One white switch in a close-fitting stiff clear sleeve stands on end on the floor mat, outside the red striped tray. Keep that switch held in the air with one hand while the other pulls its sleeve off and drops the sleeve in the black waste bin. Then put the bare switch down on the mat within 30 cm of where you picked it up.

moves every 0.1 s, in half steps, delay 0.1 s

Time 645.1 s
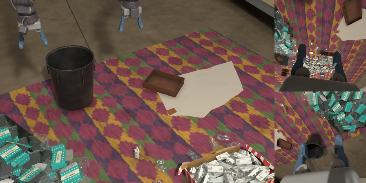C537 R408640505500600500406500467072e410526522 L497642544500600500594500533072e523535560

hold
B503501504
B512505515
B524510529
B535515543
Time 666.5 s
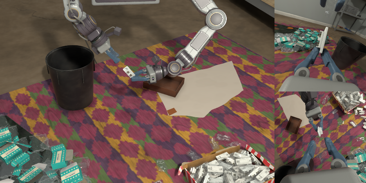C537 R481662521559581505509500400022e439560526 L495687524402511482482501598004e587637560

B479489426
B480490430
B481491435
B483491440
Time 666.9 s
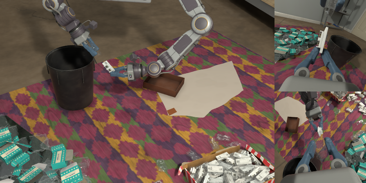C537 R457662535558581491485500401022e415560554 L471687535401511506507501600004e568637546

B485492447
B487493454
B489494461
B492495468
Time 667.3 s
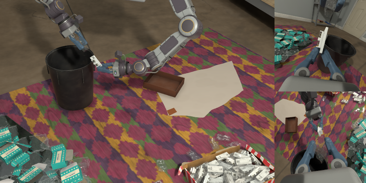C537 R446662545556581484472500404022e408560567 L460687543402511519520501598004e558637542

B494497477
B496498486
B498499494
hold
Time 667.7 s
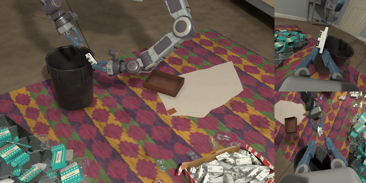C537 R442662550555581480466500406022e404560576 L455687547404511525526501597004e552637539

hold
hold
hold
hold
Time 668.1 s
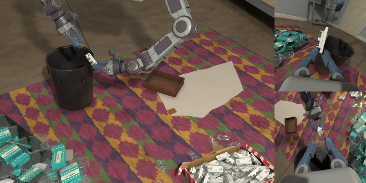C537 R442662550555581480466500406022e404560576 L456687547404511525526501597004e552637539

R489500522500498502500 L520516497503492490500
R476502544500496502500 L543532492505482477500
R460508572501492504500 L573556488509470460500
R448516594503490506500 L595574487513460448500
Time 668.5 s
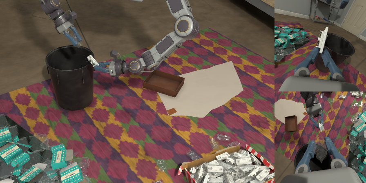C537 R439662555555582481468499405022e402559578 L461691545404520518518497598004e556635540

R440528607503488508500 L611586485516454439500
R439540611503486508500 L617594484515450435500
R440558605503486508500 L619598484515450435500
R445576596503488510500 L619600484515450435500
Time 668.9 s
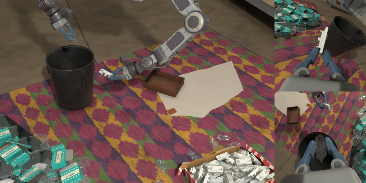C537 R431667570553583485473499404022e396560580 L476703543412547500493488599004e564632543

R455596581503488508500 L619604484515450433500
R463608566503490508500 L619610484515450433500e510508517
R474608546503492506500 L615616484515450433500
R484596530501494506500 L607620487514452438500
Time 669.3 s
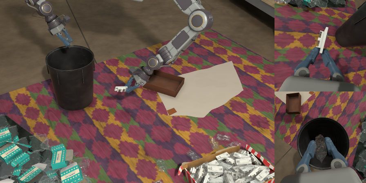C537 R423684583551586490480500402022e385579577 L497722540440578483459489591004e568632546

R490578517 L587614490511458446500
R495558509 L566602493508466454500
R496536503 L542584496508476467500
L522564497505484477500
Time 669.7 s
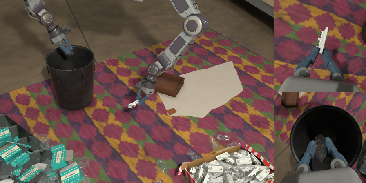C537 R422695586549586491482500402022e383590576 L509739539466591477440498580004e562638547

L510540499
hold
hold
L502502500500498500500
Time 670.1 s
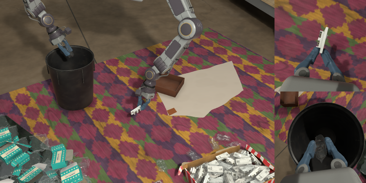C537 R422695586549587491482500402022e383591576 L510744538472593477437500578004e559641548

L500500500
hold
R500500500500500500528
hold
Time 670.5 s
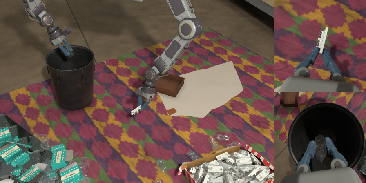C537 R422695586549587491482500402022e383591576 L510744538472593477436500577004e559641548

hold
hold
hold
hold
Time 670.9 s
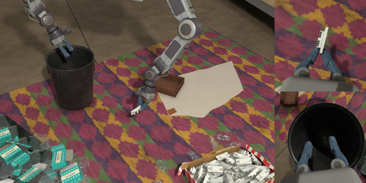C537 R422695586549587491482500402050e383591576 L510744538472593477436500577004e559641548

hold
hold
R500498500 L500502500
R500496500 L500514498
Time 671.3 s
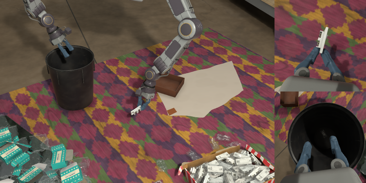C537 R422695586549587491482500402050e383591576 L510744538472593477436500577004e559641548

R500490500 L500528498
R500482500 L500550498
R500472500 L500566500
R500462500 L500576500
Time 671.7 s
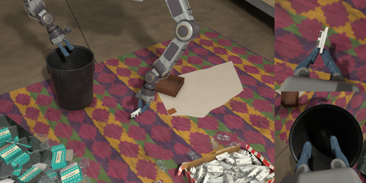C537 R422693585549587491482500402050e383588576 L510751538472593477436500577004e555645550

R500456502 L498578502
R500456500 L500568502
R500458500 L500556502
R500466500 L500540500
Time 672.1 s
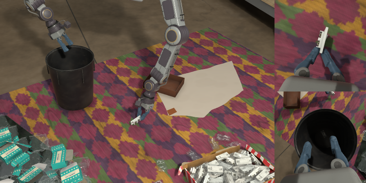C537 R422687586549587491482500402050e384583577 L510761538472593477436500577004e547652554

R502476500 L500528500
R500486500 L502518500
L502512498
hold
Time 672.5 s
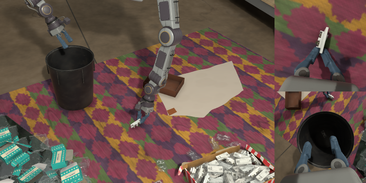C537 R422683586549587491482500402050e385577578 L510766538472593477436500577004e540656559

hold
hold
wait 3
L500500500500500500518
hold
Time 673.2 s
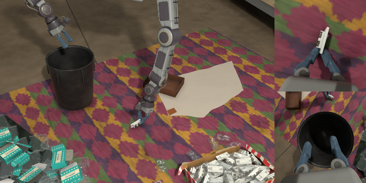C537 R422683586549587491482500402050e385577578 L510766538472593477436500577004e540656560

hold
hold
hold
hold
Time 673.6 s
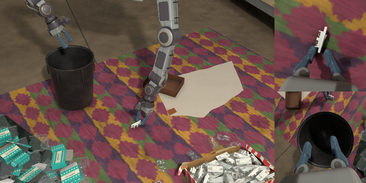C537 R422683586549587491482500402050e385577578 L510766538472593477436500577024e540656560

hold
L500492500
L500482500
L504462501
L506440503
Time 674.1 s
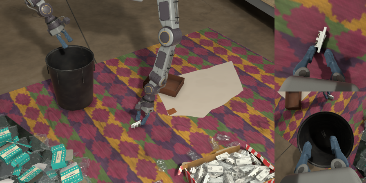C537 R422683586549587491482500402050e385577578 L510765538472593477436500577024e541656559

L511412507
L511394509e597428456
L512388511e592426467
L509392509e580430477
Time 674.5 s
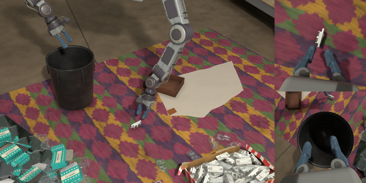C537 R422683586549586491482500402050e385577578 L512754539472593477436500577024e553647551

L505412507e561444486
L503436504
L500464502
L500482500
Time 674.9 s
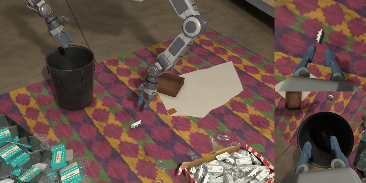C537 R422683586549586491482500402050e385577578 L513738540472593477436500577024e565637548

hold
hold
hold
hold
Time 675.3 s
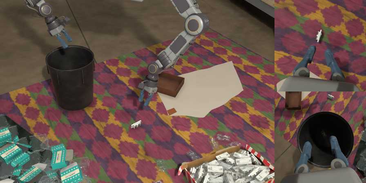C537 R422683586549587491482500402050e385577578 L513737540472593477436500577024e566636548

hold
hold
hold
hold
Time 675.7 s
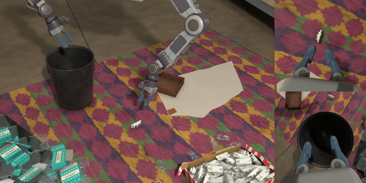C537 R422683586549587491482500402050e385577578 L513737540472593477436500577024e566636548

hold
hold
hold
hold
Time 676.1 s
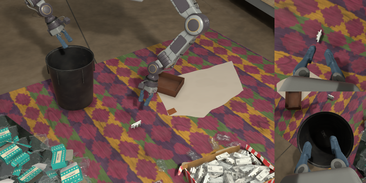C537 R422683586549587491482500402050e385577578 L513737540472593477436500577024e566636548

done
